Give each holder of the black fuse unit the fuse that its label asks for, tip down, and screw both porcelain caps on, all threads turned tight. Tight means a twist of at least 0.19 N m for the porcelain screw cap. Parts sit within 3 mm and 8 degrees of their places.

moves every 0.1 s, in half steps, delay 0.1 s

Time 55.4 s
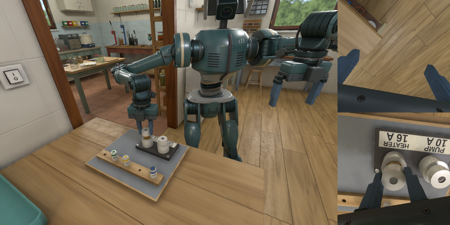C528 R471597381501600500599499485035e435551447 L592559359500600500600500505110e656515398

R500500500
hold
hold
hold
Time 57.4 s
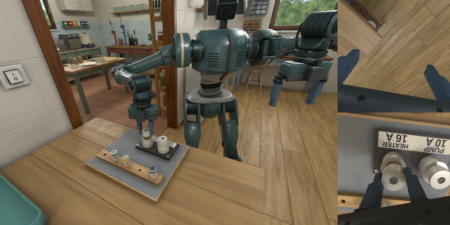C528 R471598381501600500599499485035e435551447 L592559358500600500600500505110e656515398

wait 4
R500498500
R500496500
hold
R498498499
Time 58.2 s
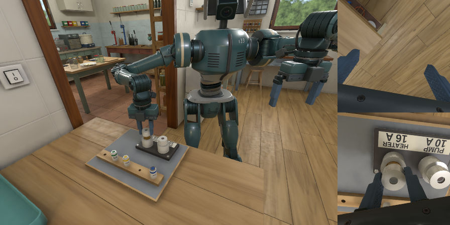C528 R471597381501600500599499485035e435551447 L592559359500600500600500505110e656515398

R498500499
R500502500
R500504500
R500506500
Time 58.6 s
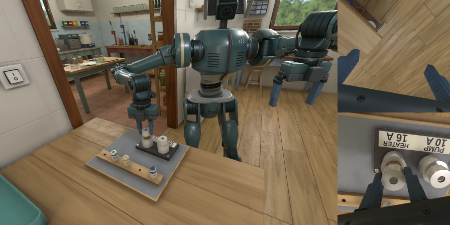C528 R471597381501600500599499485035e435551447 L592559359500600500600500505110e656515398

R500506500
R500508500
R500508500
R500508500
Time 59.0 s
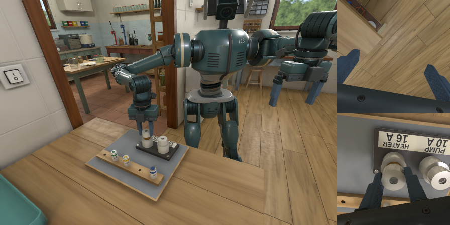C528 R471599381501600500599499485035e435551447 L592559359500600500600500505110e656515398

R500508500
R500500500
hold
hold
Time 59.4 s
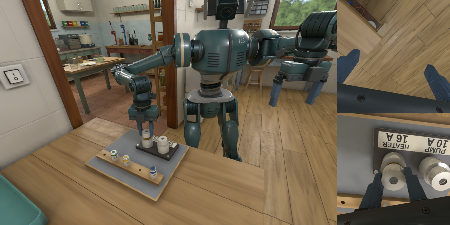C528 R471599381500600500599500485035e435551447 L592559359500600500600500505110e656515398

hold
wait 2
R500502500502544501500
R500502500502590501500
R500504500500608500500
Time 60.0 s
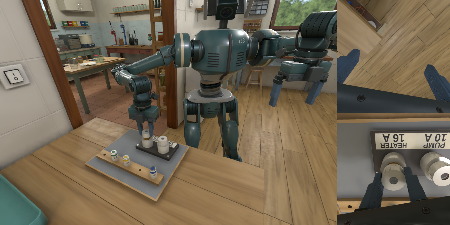C528 R471599381500600500584499445035e435552447 L592559359500600500600500505110e656515398

R500504500499610502500e506520500
R500504500501608503500
R500506500500608500500
R500506500500610500500e502504501
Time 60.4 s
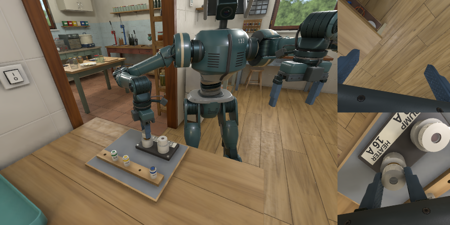C528 R471599381500600499519499402035e436555447 L592559359500600500600500505110e656515398

R500506500502610501500
R501506498502608501500
R501506498501608503500e501502498
R501506498501610503500e496490499
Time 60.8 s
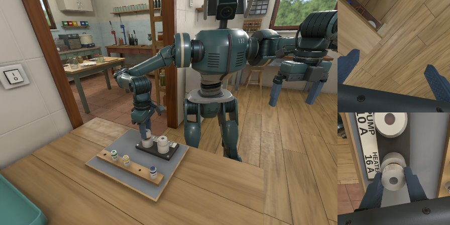C528 R471599381500600500442500419035e436556447 L592559359500600500600500505110e656515398

R501506498500610500500
R501506498500608500500
R501506498499608502500e500502500
R501506498499608502500
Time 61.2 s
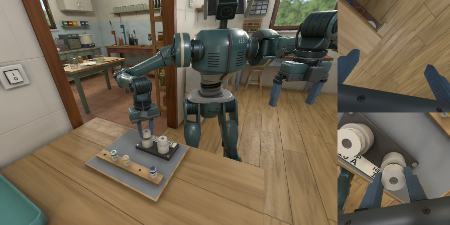C528 R471599381500600500403500476035e436555447 L592559359500600500600500505110e656515398

R501506498499610502500
R499506497499610502500e500500500
R499506497499608502500
R499506497499608502500
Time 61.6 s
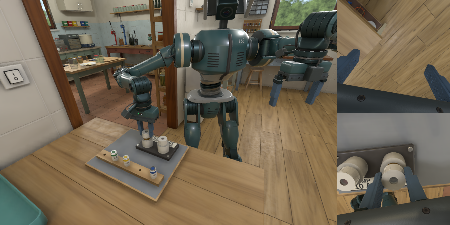C528 R471599381501600500416501554035e436556447 L592559359500600500600500505110e656515398

R499506497501608503500e501502498
R499506497501608503500e497490497
R498506499501610503500
R498504499501610503500e503506497
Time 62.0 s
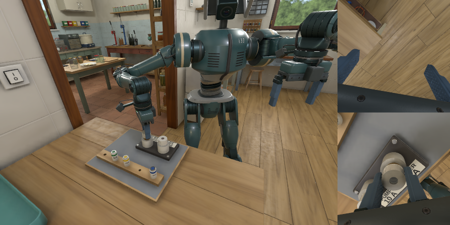C528 R471599381501600499491501600035e436555447 L592559359500600500600500505110e656515398

R498504499501608503500e501500498
R498502499501610503500
R498502499502602501500
R498502499502562501500
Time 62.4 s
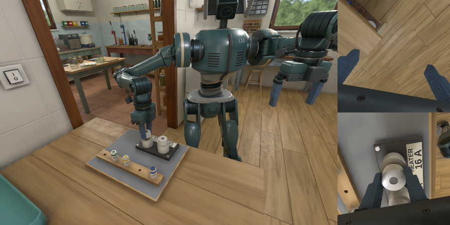C528 R471599381500600499557500582035e437557447 L592559359500600500600500505110e656515398

R498500499502524501500
hold
hold
R500502500500498500510
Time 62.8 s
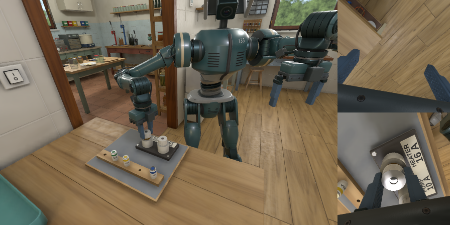C528 R471599381500600500565500576035e437557447 L592559359500600500600500505110e656515398

R500502500500488500500
R500500500502452501500
R500498500502414501500
R500500500500394500500
